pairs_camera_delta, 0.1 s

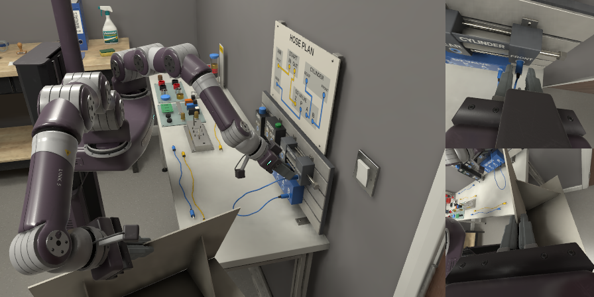R -154 192 730, 47 22 85, 38 82 -42, 7. L 196 70 1146, 71 50 49, 23 49 -84, 27. Base. Camera 847, 0 -86 -51

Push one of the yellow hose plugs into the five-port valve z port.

R: position x=-1 y=-1 z=-1 rotation rx=+0.2 ry=+0.0 rz=+0.0 grip=-7 | L: position x=-38 y=-19 z=-7 rotation rx=+0.1 ry=+3.8 rz=+2.3 | base forward=+0 left=+0 turn_left=+0.0
